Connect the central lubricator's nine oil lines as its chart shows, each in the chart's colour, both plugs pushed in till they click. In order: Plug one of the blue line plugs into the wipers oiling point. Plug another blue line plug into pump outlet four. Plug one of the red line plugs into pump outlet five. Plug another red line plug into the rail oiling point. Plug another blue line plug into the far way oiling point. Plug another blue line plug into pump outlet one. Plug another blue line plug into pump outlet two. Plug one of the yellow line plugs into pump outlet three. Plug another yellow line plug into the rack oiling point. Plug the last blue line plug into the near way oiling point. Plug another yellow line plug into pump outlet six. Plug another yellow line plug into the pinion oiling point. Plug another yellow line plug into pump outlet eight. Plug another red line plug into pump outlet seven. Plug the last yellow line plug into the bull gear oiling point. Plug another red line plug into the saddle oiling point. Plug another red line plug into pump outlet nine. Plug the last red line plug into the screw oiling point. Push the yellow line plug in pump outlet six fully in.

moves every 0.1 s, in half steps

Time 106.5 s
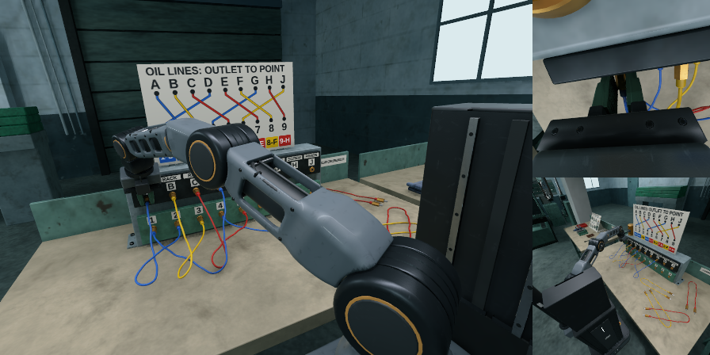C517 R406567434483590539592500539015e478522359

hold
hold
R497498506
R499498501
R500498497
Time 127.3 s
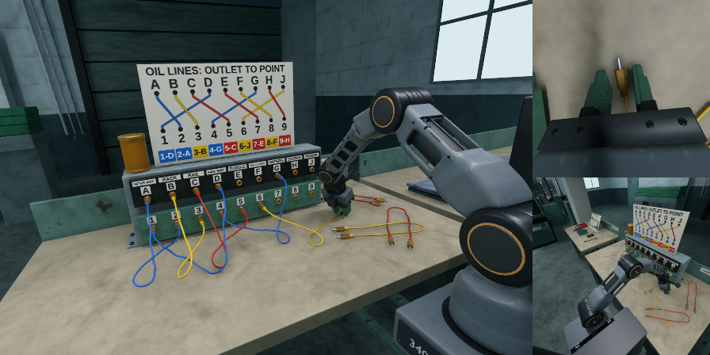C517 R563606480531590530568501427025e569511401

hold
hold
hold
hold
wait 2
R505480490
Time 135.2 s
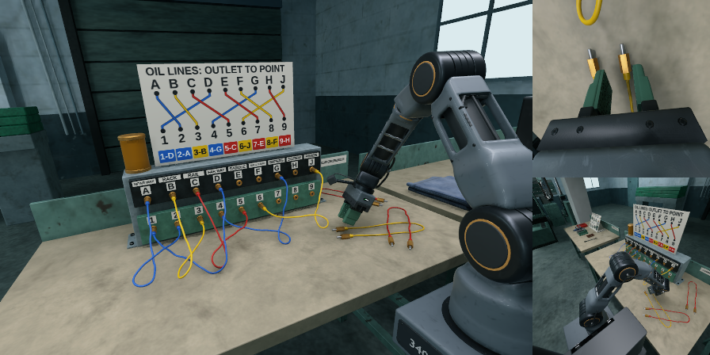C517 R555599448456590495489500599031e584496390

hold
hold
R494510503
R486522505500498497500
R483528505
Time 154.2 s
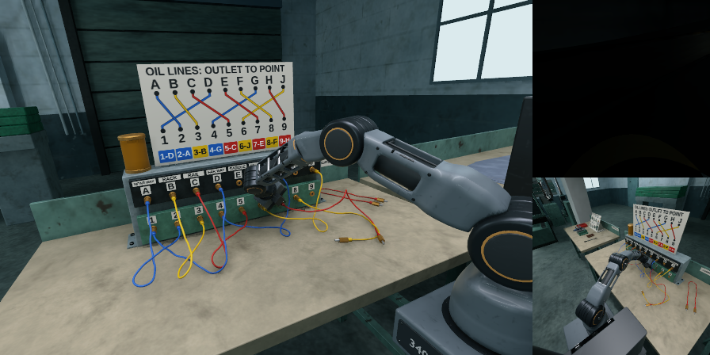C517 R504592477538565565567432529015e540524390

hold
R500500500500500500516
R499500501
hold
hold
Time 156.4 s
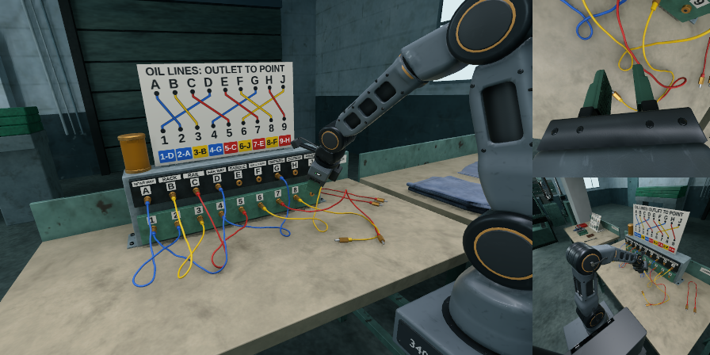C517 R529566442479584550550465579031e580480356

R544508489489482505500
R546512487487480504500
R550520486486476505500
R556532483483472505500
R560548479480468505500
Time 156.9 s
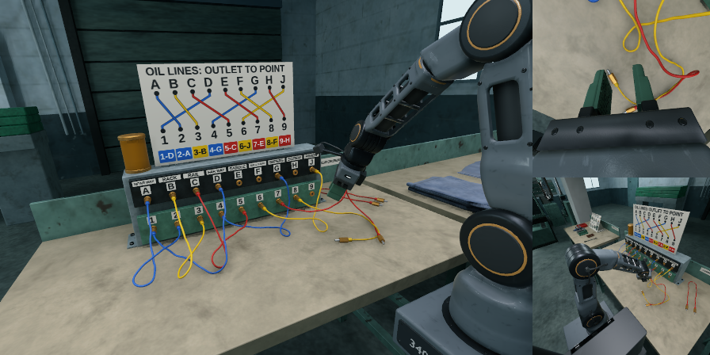C517 R545572437464588530530481593031e585479356

R559572478477464505500
R553592478474464505500
R536594483479468504500
R517580486487476501500
R503560489492488500500
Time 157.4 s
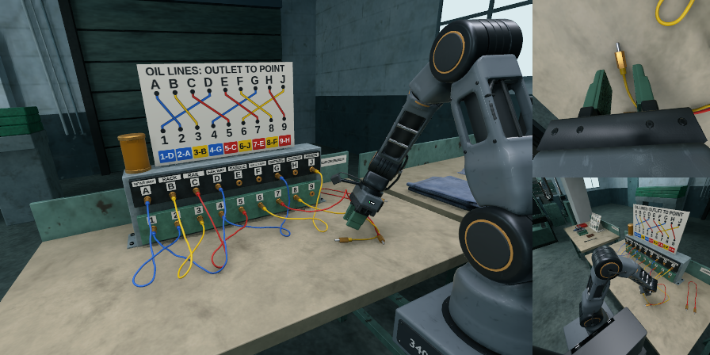C517 R555595432456590502504499600031e585486375

R496540496497496500500
R494520500
R497506500
hold
hold
R494510500499498499500
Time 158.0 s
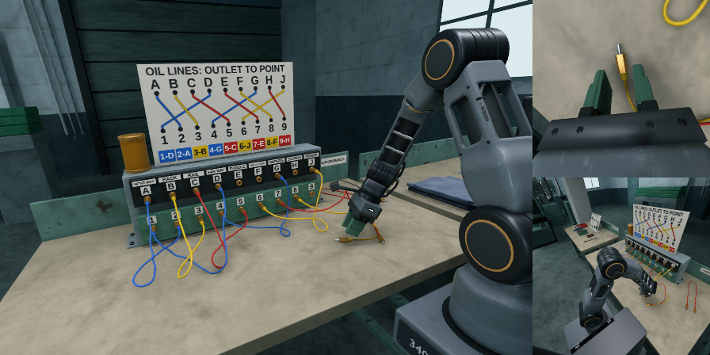C517 R554599432456590501503500600031e584488379

R487522501
R486528502
R487528501
R490520501501498499500
R493510501
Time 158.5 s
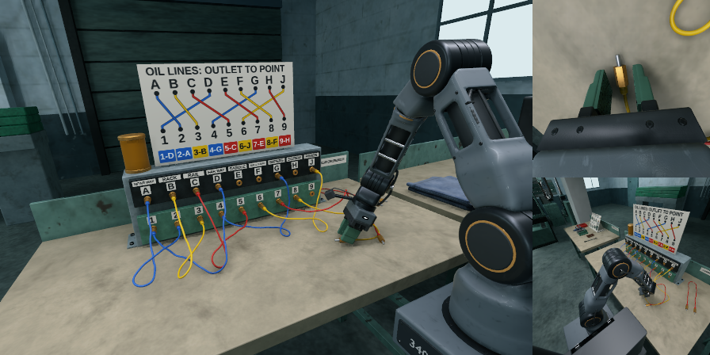C517 R550606432457590500501500600031e581492384

R497504500500500500500
R500500500
hold
R500500500500500500469
hold
hold
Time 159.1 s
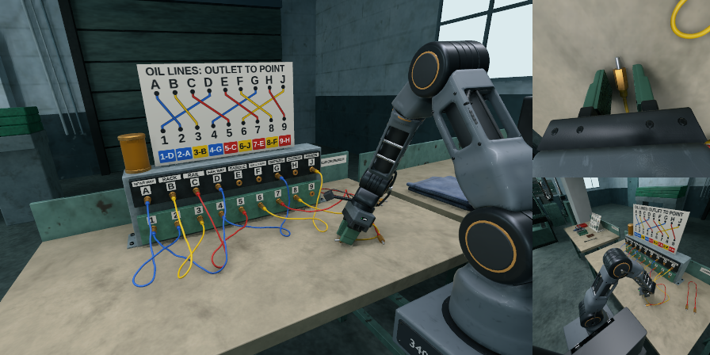C517 R550606432457590500501500600031e581492384

hold
hold
hold
hold
hold
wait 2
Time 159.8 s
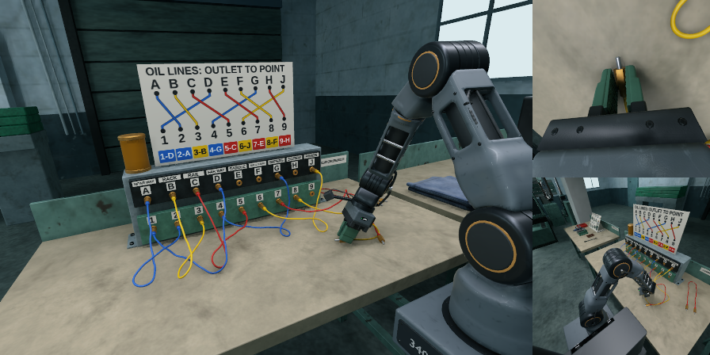C517 R550606432457590500501500600015e581492384

R500478500
R497452503500502500500
R490422504500512500500
R484398509500524500500
R477386513500532500500
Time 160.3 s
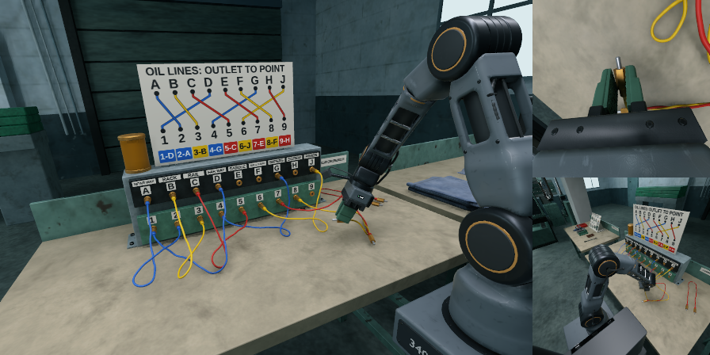C517 R548587434457590506514500599015e583485373

R468384516500536500500
R460388519500540500500
R451394524500542500500
R438406531500544500500
R424418536500546500500
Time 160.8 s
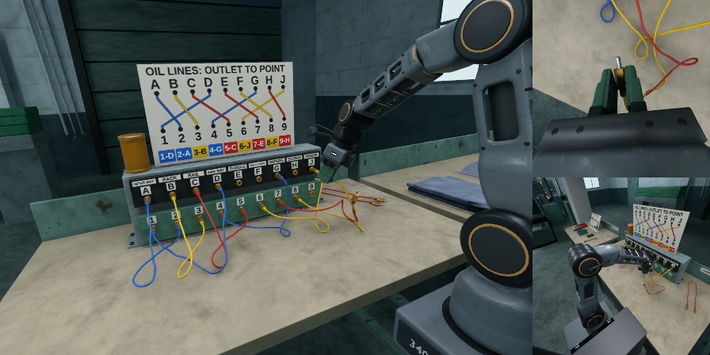C517 R534557440464591522551500586015e584480357

R407440541500546500500
R397464545499546501500
R393492546499546501500
R393514546501544501500
R398540544501540501500
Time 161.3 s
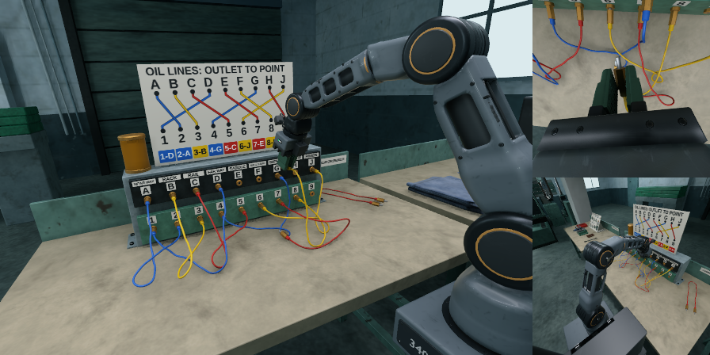C517 R508552452475591534580500560015e570486368

R411558543500534500500
R434562540500526500500
R455556537501520501500
R474542533
R484528526
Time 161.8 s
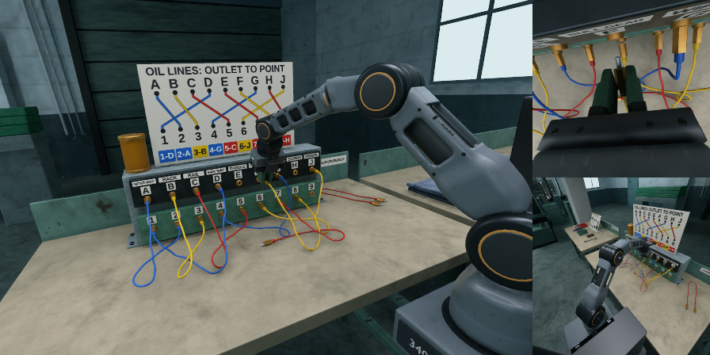C517 R491566463483590539591500541015e554500381

R494514514
hold
R501500501500502500500
hold
hold
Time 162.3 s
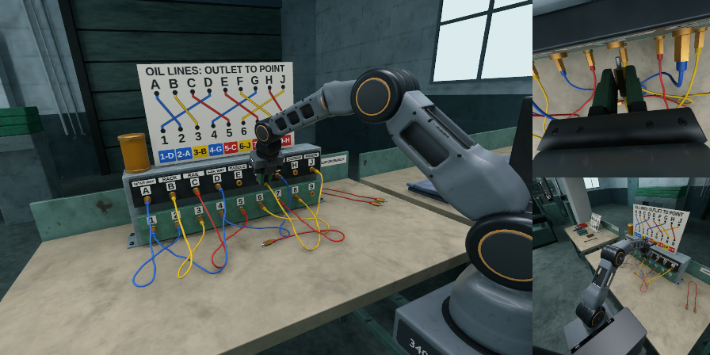C517 R491567465483590539592500540015e553502383

hold
R500500500
R498502504
R497502506
R497500506
R498500507
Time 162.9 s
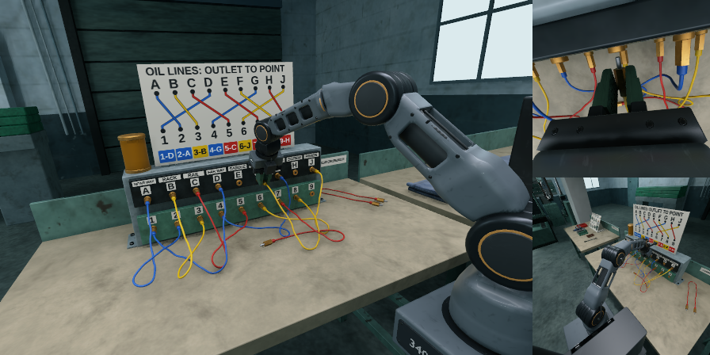C517 R490568466483590539592500540015e552503384

R497500508
R495500510
R494498511
R494498511
R494500511
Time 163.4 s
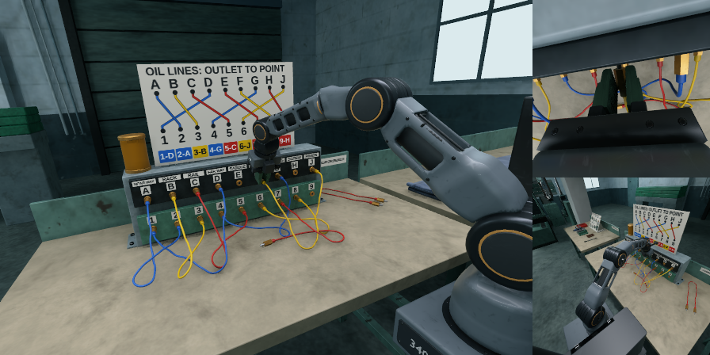C517 R489568468484591539592500540015e551506386

R494500514
R494500514
R492500515
R491500517
hold
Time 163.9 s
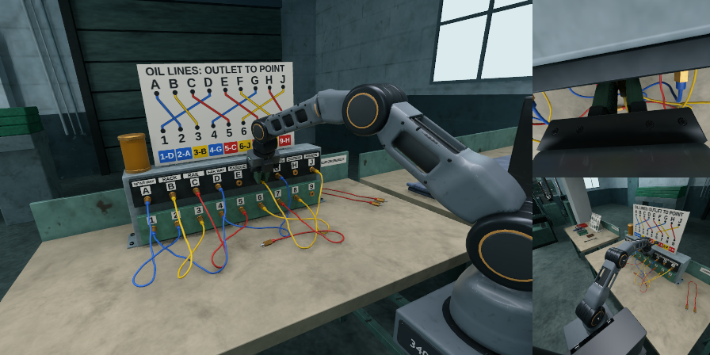C517 R488568470484591538592500540015e550508387

hold
R497498506
R499498501
R499498499
R502500496
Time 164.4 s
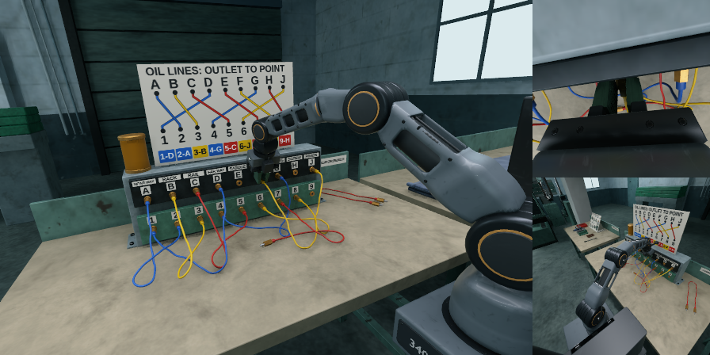C517 R488568470483591539592500540015e550507387

hold
hold
R501498499500500500516
R500500503
hold
hold
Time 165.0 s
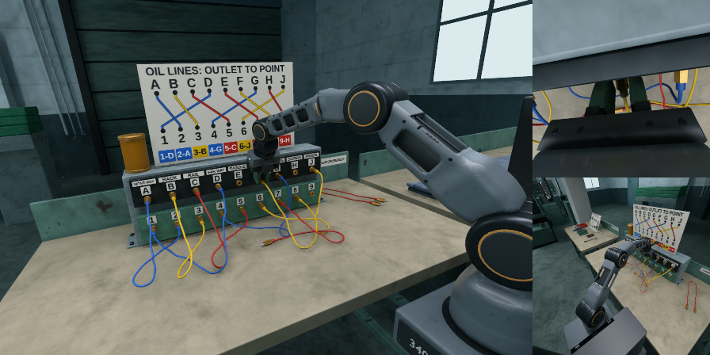C517 R488568470483590539592500540025e551507387

hold
R499498499
hold
hold
hold
R505484487
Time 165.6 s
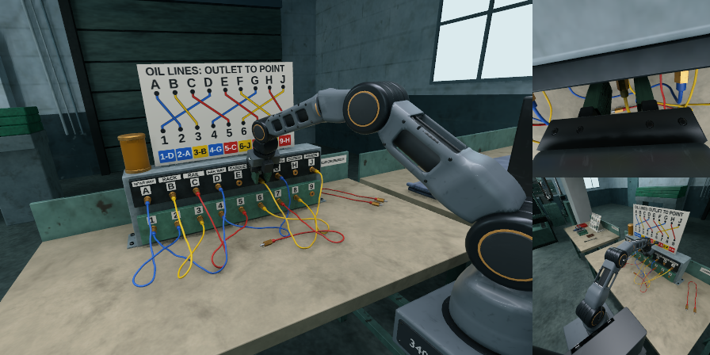C517 R488568470483590539592500540031e551507387

R512470472500494500500
R520470443500472500500
R524484417500450500500
R523498407500438500500
R517512410500434500500
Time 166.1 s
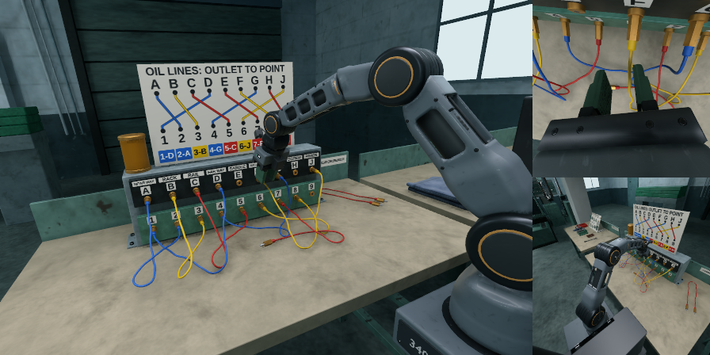C517 R492562456473590534578500563031e560493375

R509528420499432501500
R505540429497430500500
R503556445499430499500
R503570456500432500500
R504584469499432501500
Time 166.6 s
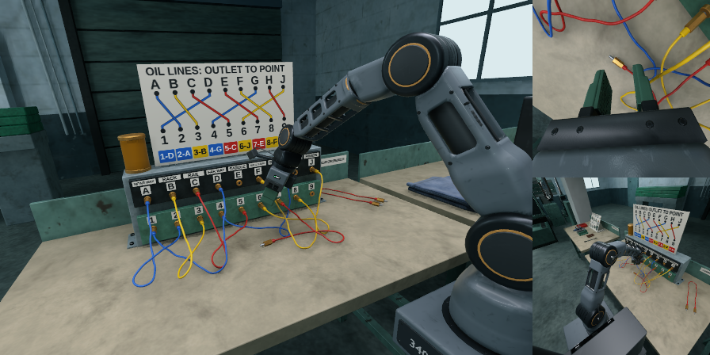C517 R494575435457590508517499599031e563491374

R506592480499436501500
R509588492499452501500
R509576497500472500500
R508554500500488500500
R506536503
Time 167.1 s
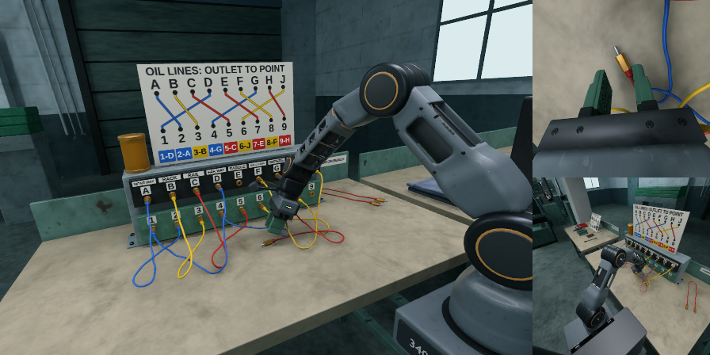C517 R496597433457590491479500598031e557500384

R503518503
hold
hold
R493510498501498499505
R484522498
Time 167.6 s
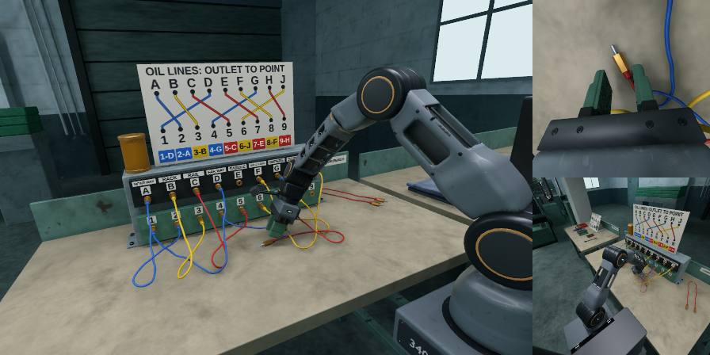C517 R495600433457590491479500598031e556502385

R482528498
R485526495
R489518497
R493510498
hold
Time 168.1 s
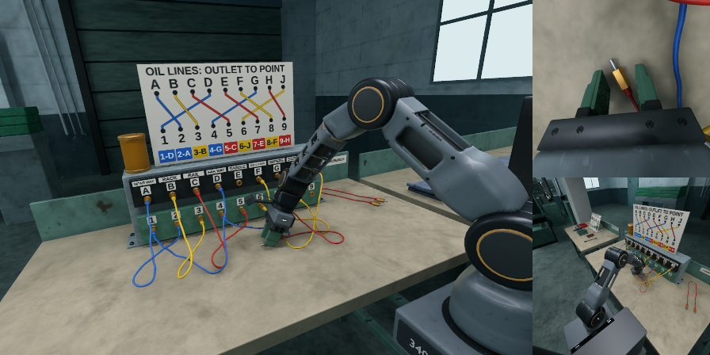C517 R492606433458590491478500598036e553506387

hold
R500500500499500499464
hold
hold
hold
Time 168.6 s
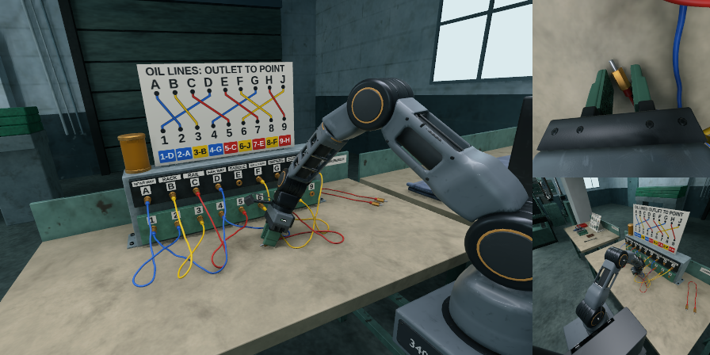C517 R492606433458590490478500598022e553506387

hold
hold
hold
R500504500
hold
hold
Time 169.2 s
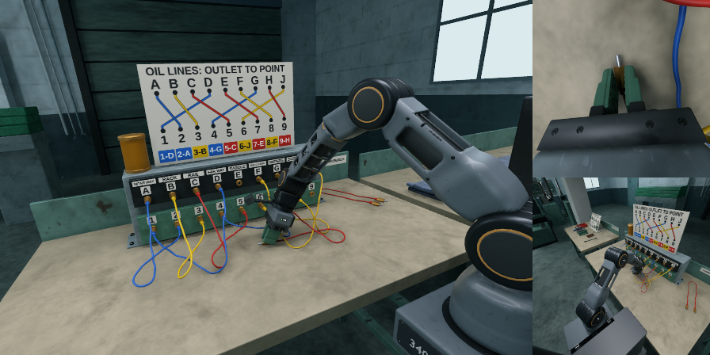C517 R492606433458590490478500598013e553506387

R500484500
R497460503500504500500
R490430507500528500500
R483414508501552499500
R480416508501562499500
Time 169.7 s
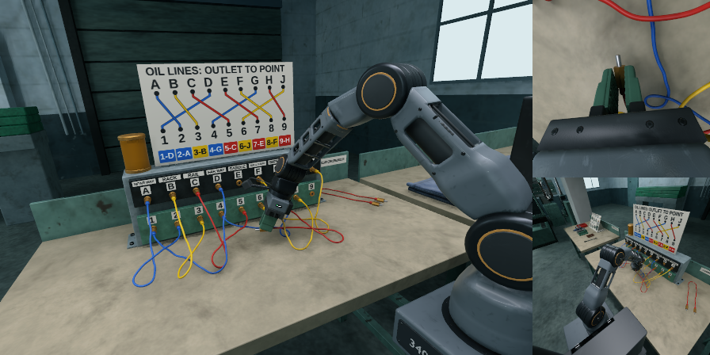C517 R490592434457590500499500600013e556499381

R480426505500562500500
R480436508500560500500
R480440511500558500500
R481446518499558499500
R478450526499560499500
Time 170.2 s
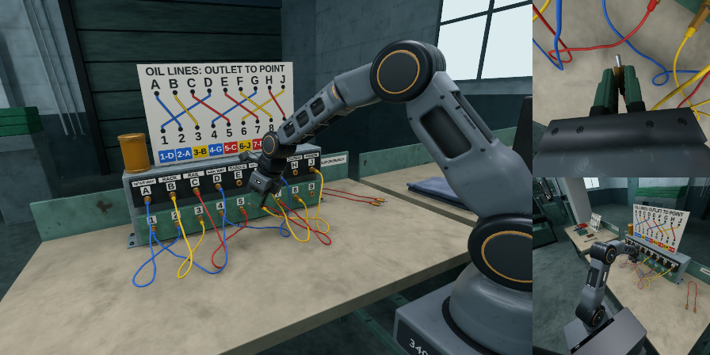C517 R485575436463591521549500587013e557493372

R472456543500564500500
R466462560500566500500
R464478567500558500500
R468496566500546500500
R476506550500526500500
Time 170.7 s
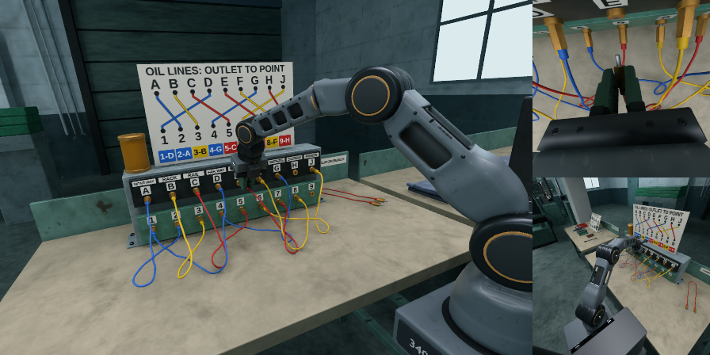C517 R476566452482591537590500544013e547503378

R485508534
R494504517
R498502504
hold
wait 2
R500500500500502500500
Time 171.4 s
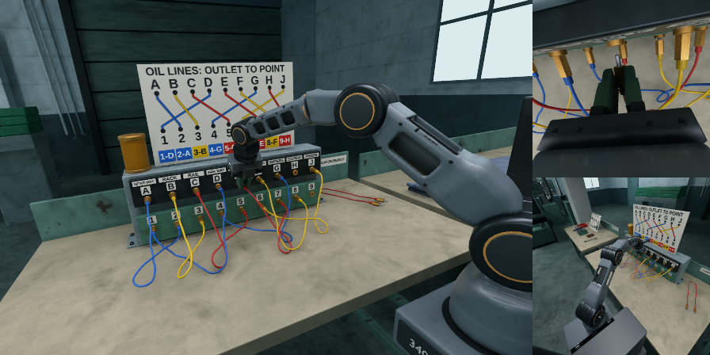C517 R474567457483591538591500541013e545508382

R500500503501502501500
R498500504
R497498506
R497500506
R497500508
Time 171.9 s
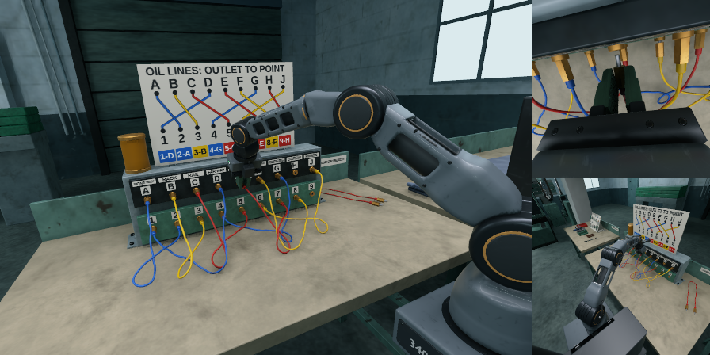C517 R474567458483591538592500540013e544509382

R495500510
R495498510503500500500
R495500510
R494498511
R493498513
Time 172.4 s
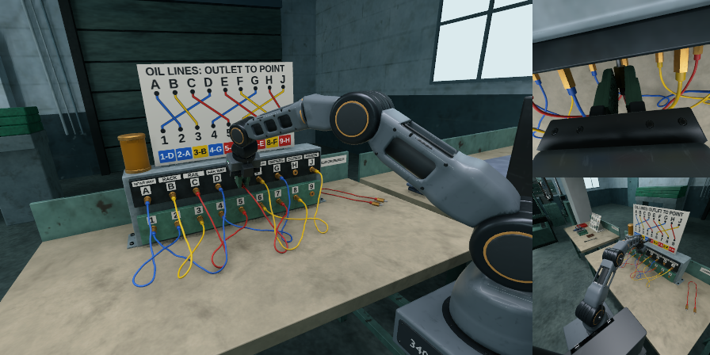C517 R473567460483590539592500540013e543512384

R493498513
R493498513501500501500
R492498515
R492500518
hold
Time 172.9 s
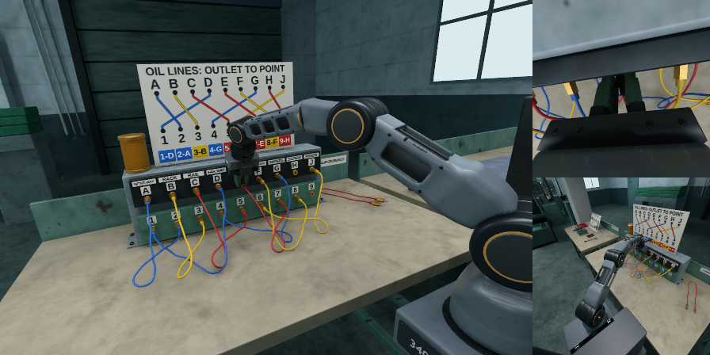C517 R472567462484591538592500540013e542515386

R496500507
R497500503
R500498500
R500498497
R502498496
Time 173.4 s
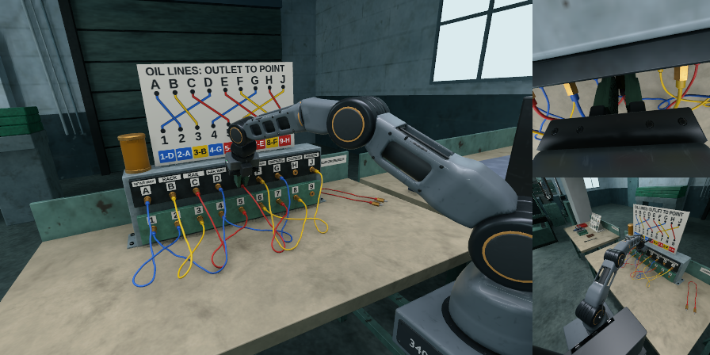C517 R472567462483590539592500540013e542514385

hold
hold
R501498499499500499518
R500498503
hold
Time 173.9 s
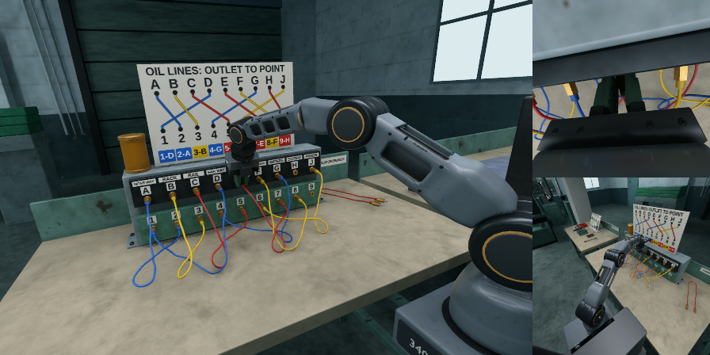C517 R472567462483591539592500540015e542514385

hold
hold
hold
hold
hold
R513484485500502500500
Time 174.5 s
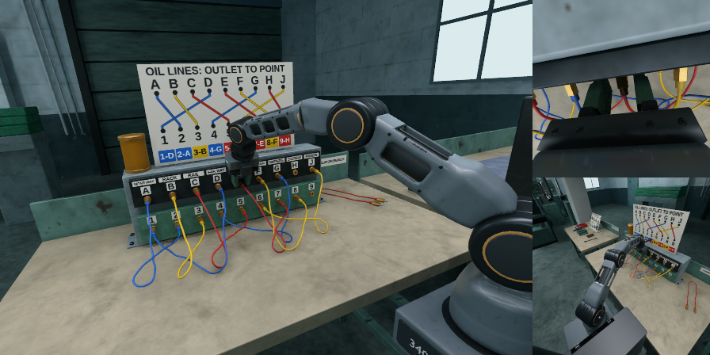C517 R472567462483591539592500540031e542514385

R532470470500508500500
R568472458497524500500
R600488455493540498500
R621500465490554498500
R629510477490562498500
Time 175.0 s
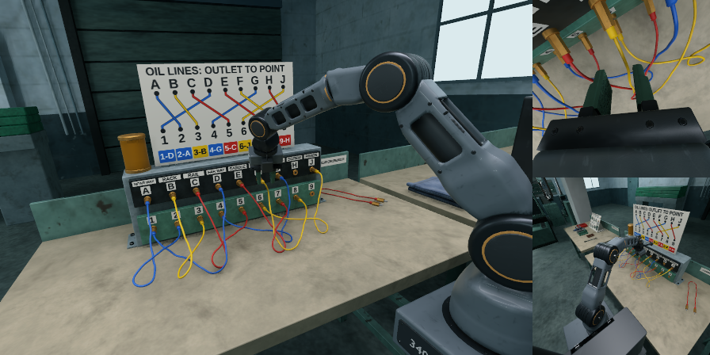C517 R496563452497592538600501506031e554496376

R630518493487566498500
R629518508487570498500
R624518518487572501500
R618518523489574502500
R611518527490574504500
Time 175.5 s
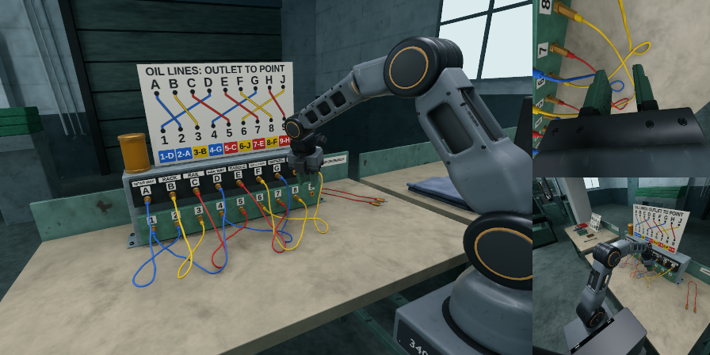C517 R530568455515596523582500443031e565491376

R608518533491574505500
R604518537491572508500
R599520538493572510500
R599520541495572510500
R596522544497570508500
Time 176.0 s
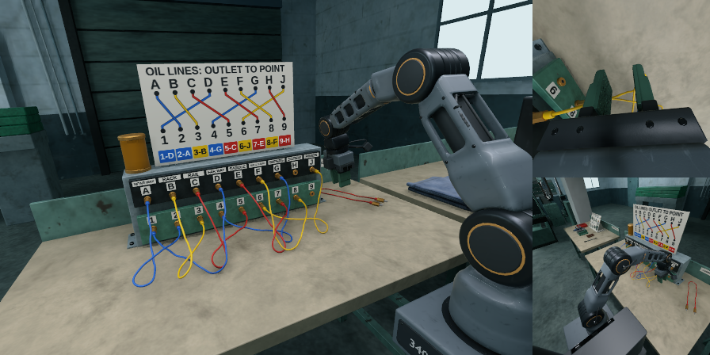C517 R559573465515599504526500403031e574494386

R596524550498570510500
R597528554500572511500
R597534559501570510500
R594542565503568509500
R586550570504564507500
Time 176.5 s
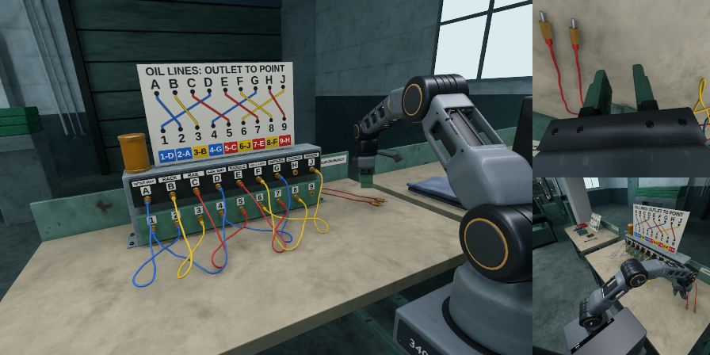C517 R586583481505600497459500409031e586506400

R579558572505558509500
R559564563505546506500
R541564549506534503500
R520552530504518502500
R507540516503506500500
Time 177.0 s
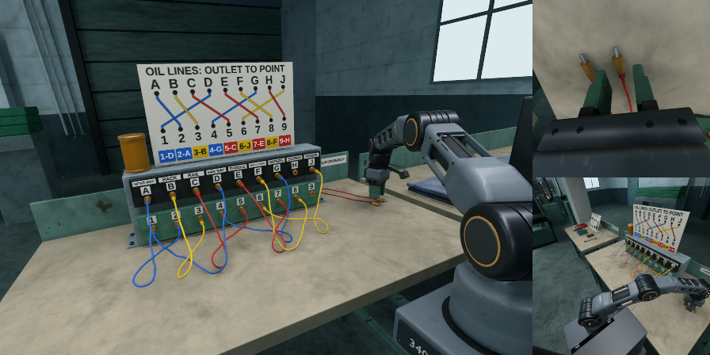C517 R599598494500600499431500427031e594525412

R500522506
hold
R499498501500500500500
hold
hold
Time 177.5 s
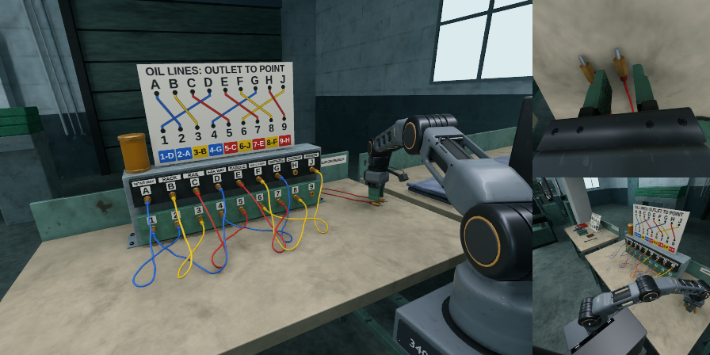C517 R599601495500600500431500428031e594527413

R503514497500498500500
R504528496501496501500
R504532496
R503528497
R501522499
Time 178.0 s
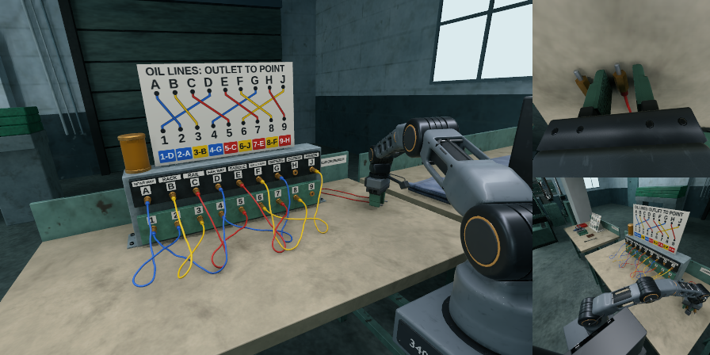C517 R600608494500600500432500426031e595529414

R500512500
R500506500
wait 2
R500502500500498500469
hold
R500504500500500500500
